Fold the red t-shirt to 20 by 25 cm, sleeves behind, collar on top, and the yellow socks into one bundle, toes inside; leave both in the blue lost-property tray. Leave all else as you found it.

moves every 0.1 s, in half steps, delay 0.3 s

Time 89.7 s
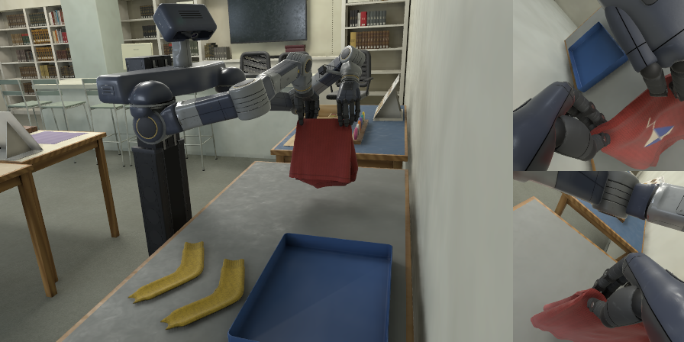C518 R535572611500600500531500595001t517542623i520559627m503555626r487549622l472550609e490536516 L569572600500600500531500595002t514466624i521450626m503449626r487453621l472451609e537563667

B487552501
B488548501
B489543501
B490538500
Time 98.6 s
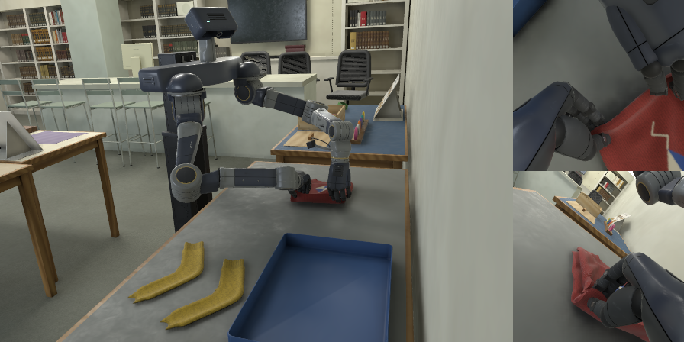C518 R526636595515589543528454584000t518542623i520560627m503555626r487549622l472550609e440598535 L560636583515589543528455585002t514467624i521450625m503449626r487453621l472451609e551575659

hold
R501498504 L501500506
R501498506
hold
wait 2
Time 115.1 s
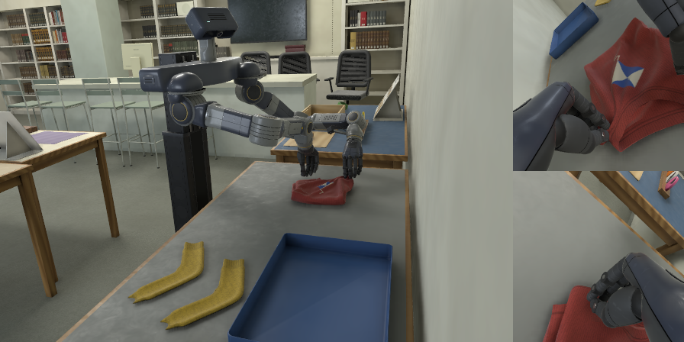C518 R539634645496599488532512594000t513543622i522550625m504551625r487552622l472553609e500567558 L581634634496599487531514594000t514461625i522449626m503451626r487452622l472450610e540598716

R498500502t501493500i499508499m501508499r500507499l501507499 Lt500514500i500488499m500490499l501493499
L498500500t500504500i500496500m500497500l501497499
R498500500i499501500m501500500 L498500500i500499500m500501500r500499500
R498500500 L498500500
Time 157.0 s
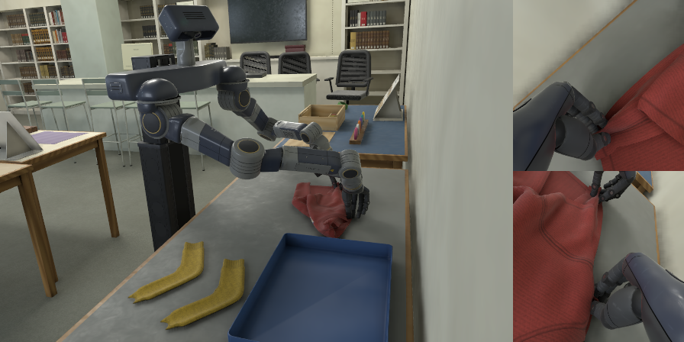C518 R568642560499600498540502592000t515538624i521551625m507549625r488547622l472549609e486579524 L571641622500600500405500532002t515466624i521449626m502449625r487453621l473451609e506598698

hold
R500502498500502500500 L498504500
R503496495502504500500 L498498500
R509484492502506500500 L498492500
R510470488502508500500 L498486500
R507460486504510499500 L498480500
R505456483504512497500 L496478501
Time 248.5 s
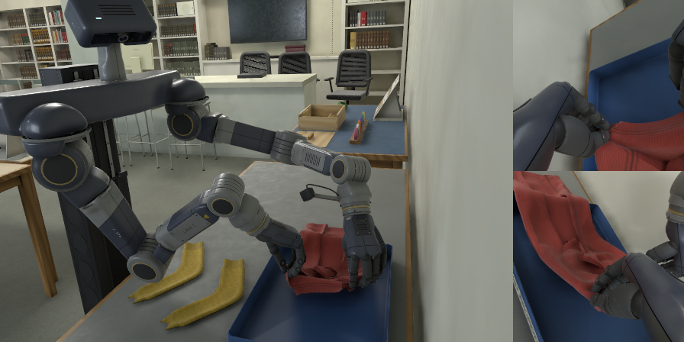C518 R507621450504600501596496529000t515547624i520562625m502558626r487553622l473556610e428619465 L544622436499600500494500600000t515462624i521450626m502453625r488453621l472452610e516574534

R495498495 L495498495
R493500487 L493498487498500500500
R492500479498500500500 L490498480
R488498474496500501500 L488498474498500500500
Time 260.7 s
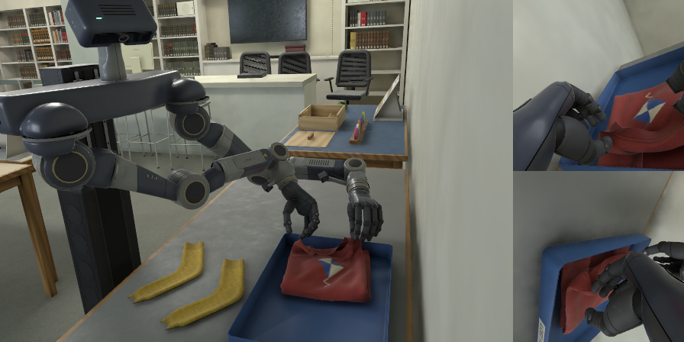C518 R518625501477552418588547506023t515528624i521565625m504566625r487566621l472568609e448587493 L558625493482583447489552585022t515472624i521435626m504434625r488434621l472433609e496602570

R495458485525502493500 L494462489517500494500e519470510
R494470483521502494500 L493470485515500495500
R495482485515500495500 L493482487511500496500
R495490487511500496500 L494488489507500496500
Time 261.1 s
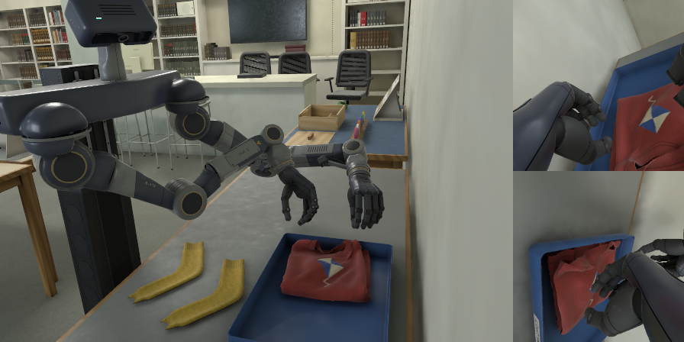C518 R518614501481568429591539514023t515528624i521565625m504566625r487566621l472568609e446593490 L558616493486589457490542590022t515472624i521435626m504434625r488434621l472433609e499596573

R496496491
hold
hold
hold
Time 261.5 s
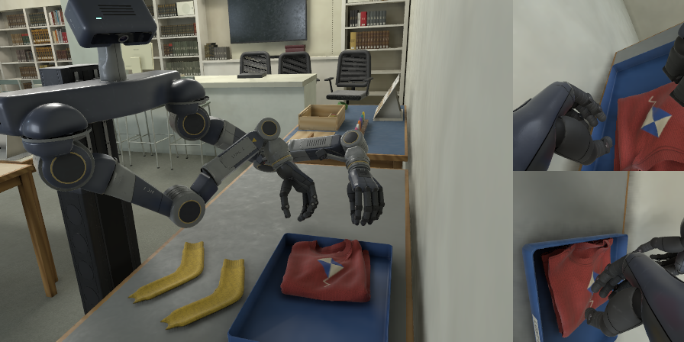C518 R517611498484576437592535518023t515528624i521565625m504566625r487566621l472568609e445596487 L557613491488592464491535593022t515472624i521435626m504434625r488434621l472433609e501592574

hold
hold
R498498492504502497500t500491500i500509500m500509500r500510500l500510500 L496496499504498499500
R498498482507504494500t500483500i500518500m500518500r500518500l499518500 L496496501506494499500
R498498470511506494500t500476500i500525500m500525500r500525500l499523499e492516491 L496496503510490498500
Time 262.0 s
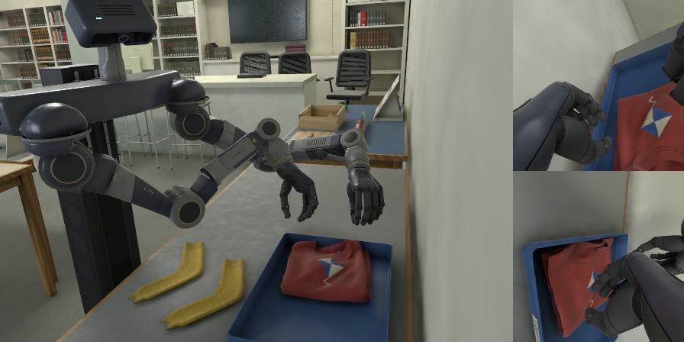C518 R517611498483576437592535518023t515528624i521565625m504566625r487566621l472568609e445597487 L557613490488593464491535593022t515472624i521435626m504434625r488434621l472433609e501592574

R498498460513510493500t500473500i500526500m500521501r500520501l500522495 L496494503512488498500
R498498453514512491500t500478499i500522499m500522500r500519500l501518494 L495492505516484497500
R500500449516512489500t500486499l501512495 L495494505518482498500
R502500449518514488500t500493499r500510499 L495494505518482498500
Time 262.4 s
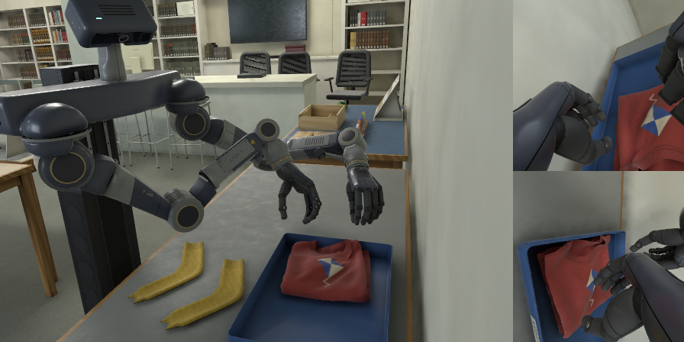C518 R518611494484579441594531517055t515513624i521582625m504582625r487583622l471585610e444599485 L557612491490594468488531594022t515472624i521435626m504434625r488434621l472433609e501592575

R504502450518514488500 L495492505518482496500
R506502452518512488500m500501500 L493492508518480496500
R507502454518512488500 L491494508518480498500
R507502456518514488500 L491494508518482498500e508470511
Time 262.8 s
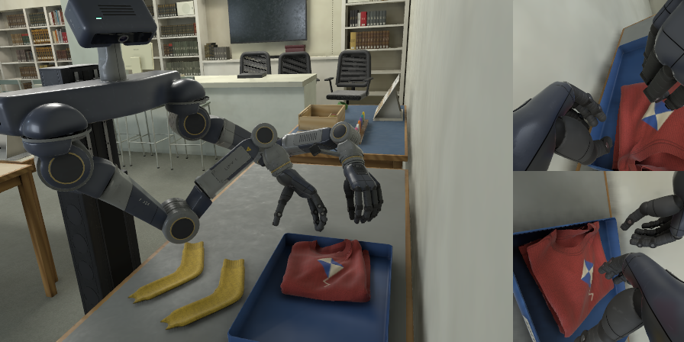C518 R518612484486587453597522511096t515490624i521604625m504603625r487602622l472603603e442604481 L556612492495598479476519595022t515472624i521435626m504434625r488434621l472433609e501589579

R509504457518514488500 L493494508518482496500
R512506459518514488500 L491494508514480497500
R514510460518514488500 L489496508510478500500
R518516459518514490500 L490494510506476501500
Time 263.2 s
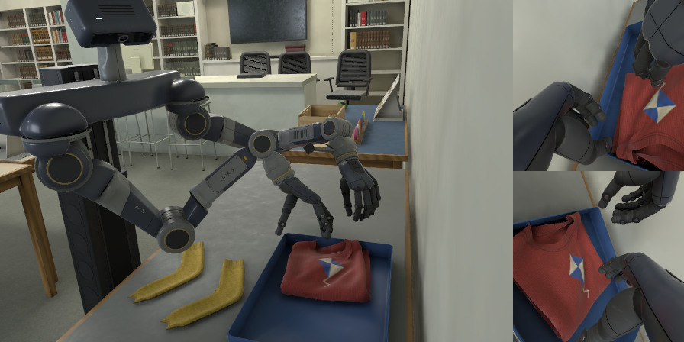C518 R521613475490594467599512503096t515489623i521604625m504604625r487605622l472602604e441608476 L556610495499600492463507592022t515472624i521435626m504434625r488434621l472433609e502584581

R520524459519516492500 L490494512502476500500
R522534461517516492500 L489494515500474500500
R521540465517516492500 L487494515500474500500
R519542472519516492500 L486496513500474500500
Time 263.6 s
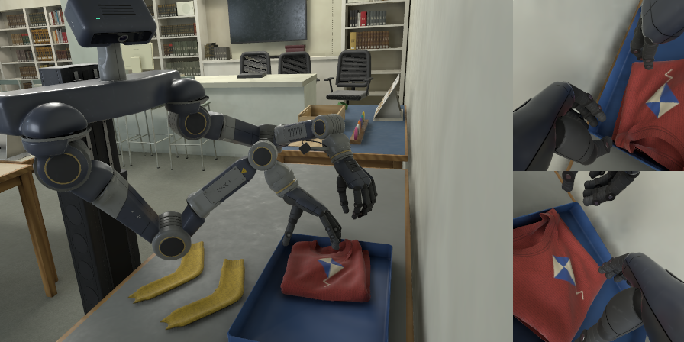C518 R525615467495598481600504494096t515489623i521604625m504604625r487605622l472602604e439610473 L554610497500600500448500585022t515472624i521435626m504434625r488434621l472433609e502580583

R514546477517514492500 L488496511500476500500e496496509
R507548484509508494500 L487498507502482500500
R502548491 L489498506502488500500
R499540496 L493498504500492500500
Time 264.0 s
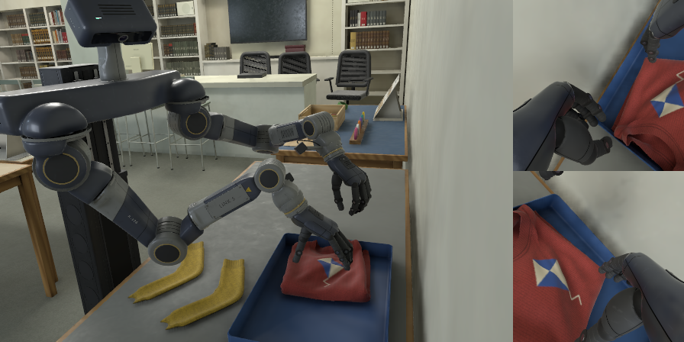C518 R530624460498600495598501482096t515489623i521604625m504604625r487605622l472602604e438612470 L552609500500600499432500573022t515472624i521435626m504434625r488434621l472433609e500581586

R498530498 L494498501500496500500
R498514500
hold
hold
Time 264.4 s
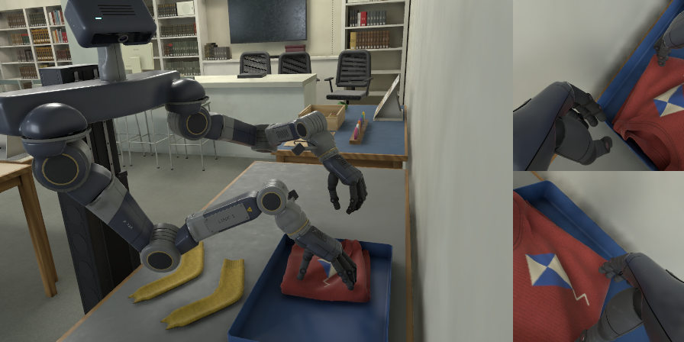C518 R531633458500600500598499479096t515489623i521604625m504604625r487605622l472602604e435615468 L551609502500600500425500566022t515472624i521435626m504434625r488434621l472433609e499581587

L498498500
R498500498
hold
R498502498
R498502498
R496504499
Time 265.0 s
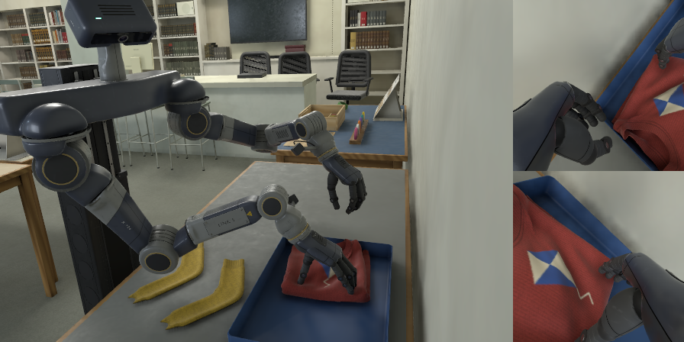C518 R532636458501600499598499479096t515489623i521604625m504604625r487605622l472602604e434616468 L550609502500600500424500565022t515472624i521435626m504434625r488434621l472433609e499581587

hold
R498502500
R498502500
hold
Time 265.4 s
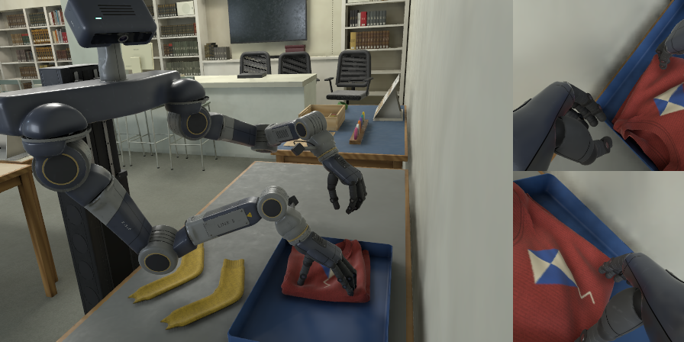C518 R531637458501600499598499479096t515489623i521604625m504604625r487605622l472602604e434616468 L550609502500600500424500565022t515472624i521435626m504434625r488434621l472433609e499581587

R498502498t500501500
hold
R498502498
hold
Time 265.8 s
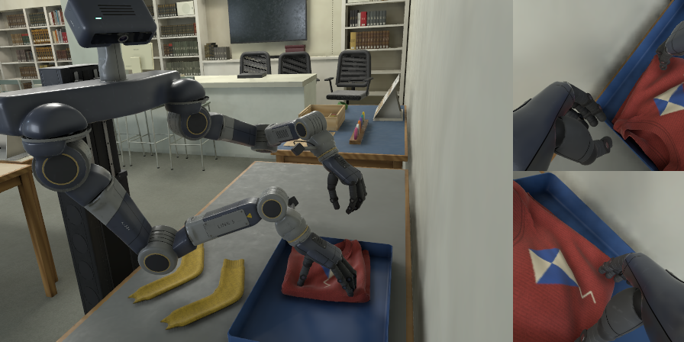C518 R531638458501600499598499479096t515489623i521604625m504604625r487605622l472602604e433616467 L550609502500600500424500565022t515472624i521435626m504434625r488434621l472433609e499581587

hold
R498500500
hold
hold
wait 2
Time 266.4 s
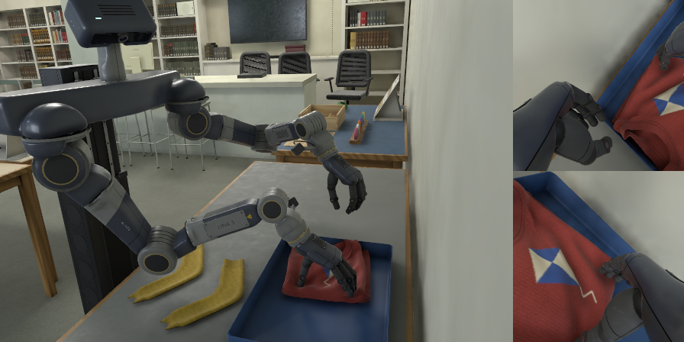C518 R532638458501600499598499479096t515490623i521604625m504604625r487605622l472602604e433616467 L550609502500600500424500565022t515472624i521435626m504434625r488434621l472433609e499581587

R498500498
hold
R498502498t500501499
hold
Rt500503500
R498502498t500504501
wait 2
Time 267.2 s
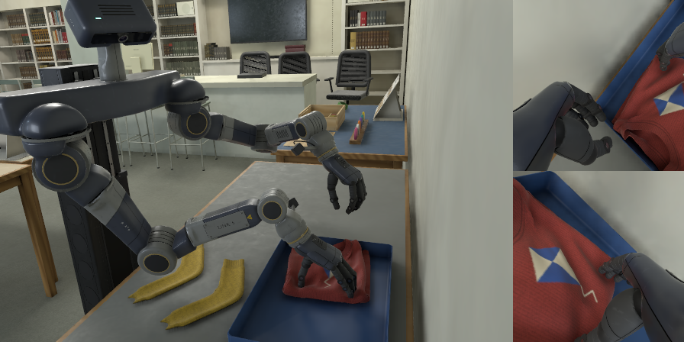C518 R532638458501600499598499479096t515490622i521604625m504604625r487605622l472602604e433616467 L550609502500600500424500565022t515472624i521435626m504434625r488434621l472433609e499581587

R498502500
R498502498m501501500
R495502495500502500500
R494500491500504500500
R494502489500504500500t500501500
R491502486500506500500m499500500
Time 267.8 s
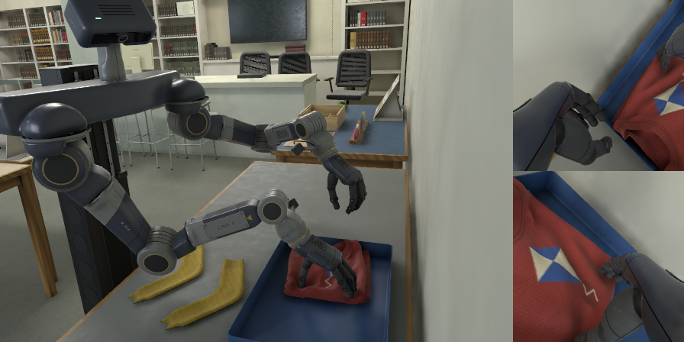C518 R532639458501600499598499479096t515493623i521604625m504604625r487605622l472602604e433616467 L550609502500600500424500565022t515472624i521435626m504434625r488434621l472433609e499581587

R490502484500506500500
R490502482500506500500m499499500
R490502480500506500500
R490504482500506500500
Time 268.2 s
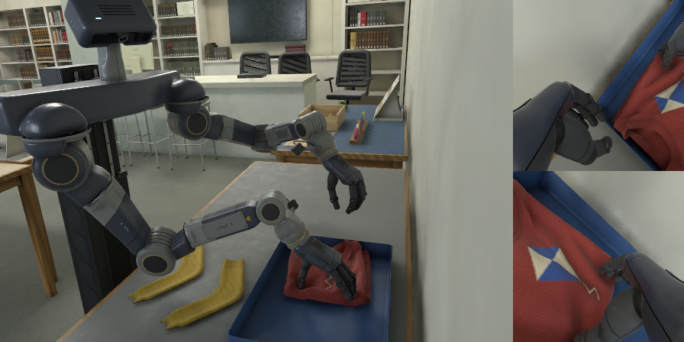C518 R531639456501600499597499476096t516494623i521604624m505605625r487605622l472602604e432617467 L550609502500600500424500565022t515472624i521435626m504434625r488434621l472433609e499581587

R490504484500506500500
R491502486
R494502489500504500500
R494504493
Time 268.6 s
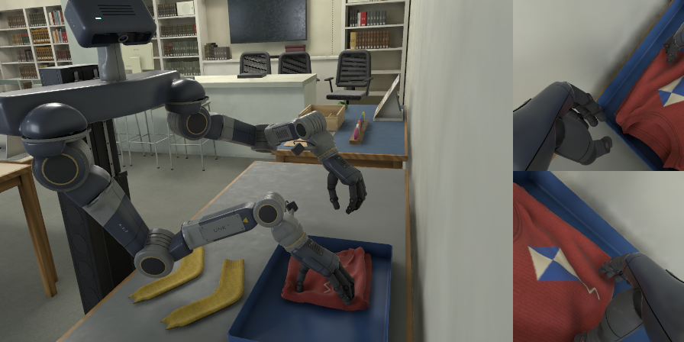C518 R529639452501600499596499472096t516494623i521604624m504605625r487605622l472602604e431617466 L550609502500600500424500565022t515472624i521435626m504434625r488434621l472433609e499581587

Ri501500500m499499500
Rm499499501
hold
Rm499498501
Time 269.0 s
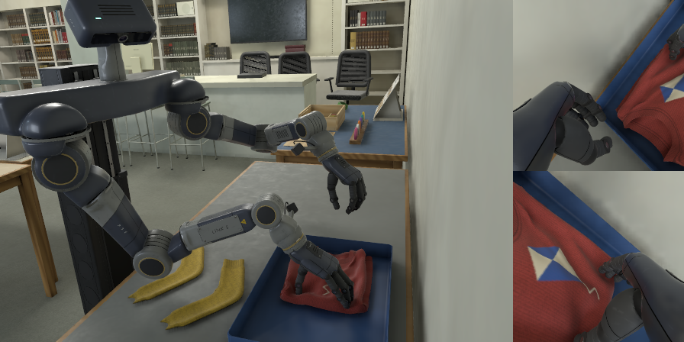C518 R528639450501600499595499469096t516493623i521604624m504605625r487605622l472602604e431618466 L550609502500600500424500565022t515472624i521435626m504434625r488434621l472433609e499581587

Ri500499500
Rt499501500i500498500
Ri500497501
Ri500496501m499499500
Ri499494502
Rt498501500i499494501
Ri500494501
Ri500495501
Ri500496501
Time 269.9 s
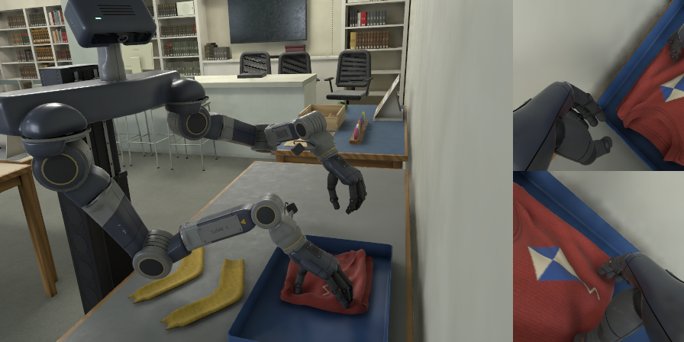C518 R528639450501600499595498469094t516493623i521601625m504604625r487605622l472602604e431618466 L550609502500600500424500565022t515472624i521435626m504434625r488434621l472433609e499581587

Ri500496501
Ri500495501
Ri500495501
hold
Rt500500501
Rm500501500
hold
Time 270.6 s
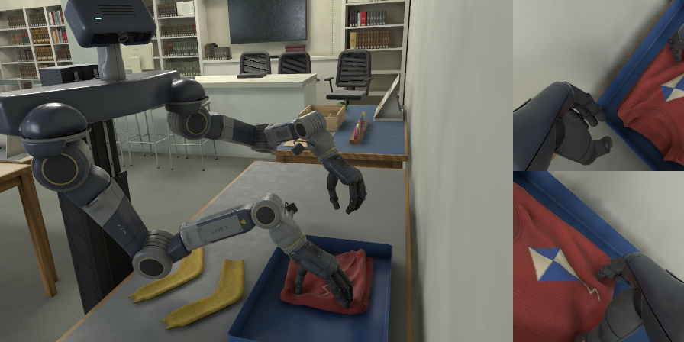C518 R528639450502600499595498469090t515494623i521593627m504604625r487605622l472602604e431618466 L550609502500600500424500565022t515472624i521435626m504434625r488434621l472433609e499581587

R496500499 L498494498
R496488499e502482500 L498484498e500484500
R498470498i500499501e502464500 L498468498e500466500
R498454498e504454499 L496454499e500456500
R496446499t500497500i500509498e506454501 L496444501e504452499
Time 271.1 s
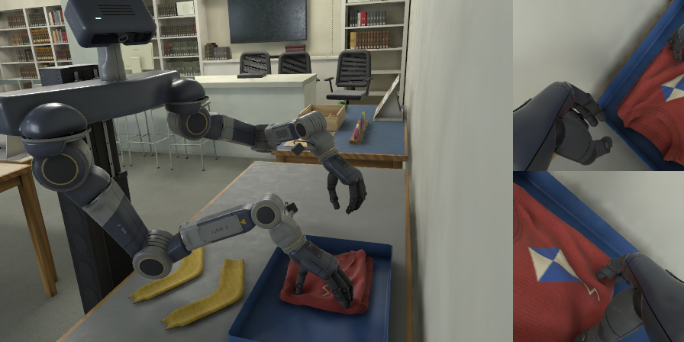C518 R528639450501600499595498469090t515494624i521593627m504604625r487605622l472602604e431618466 L550608502500600500424500565022t515472624i521435626m504434625r488434621l472433609e499581587

R498448500t500496500i500511498e506456501 L498446500e504454497
R498454500e504456501 L498456498e502458498
R498456500i500507498e504456499 L498458498e502460498
R498458500e502458500 L498460498e500460498
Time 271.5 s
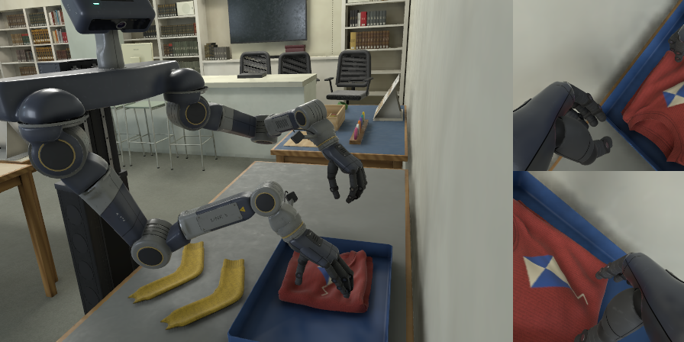C518 R528630450501600499595499469092t515493624i521594628m504604625r487605622l472602604e431609466 L550599502500600500424500565022t515472624i521435626m504434625r488434621l472433609e500572588

R498462498e502458500 L496462499e500462500
R496472499e498460498 L496472501e496466501
hold
hold
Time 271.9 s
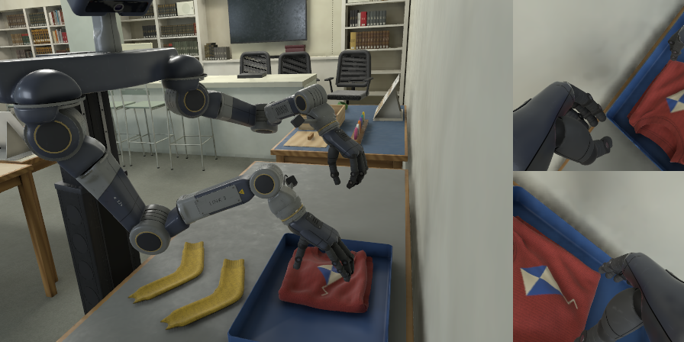C518 R528621450501600499595499469096t515490624i521604625m504604625r487605622l472602604e431600466 L551590502500600500424500565022t515472624i521435626m504434625r488434621l472433609e500563587

hold
hold
hold
B499500500
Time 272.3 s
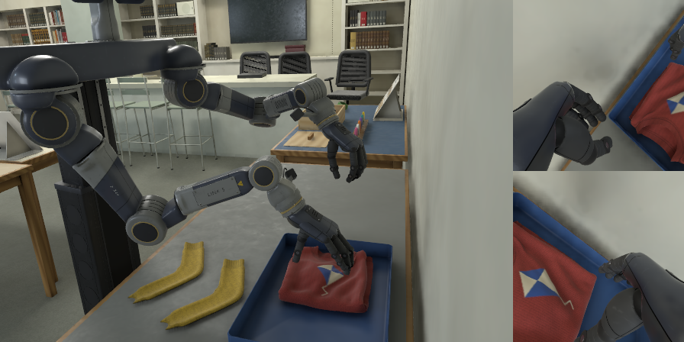C518 R528618450501600499595499469096t515490623i521604625m504604625r487605622l472602604e430595466 L550587502500600500424500565022t515472624i521435626m504434625r488434621l472433609e499558588

B493498503
B481496509
B468493515
B457490519
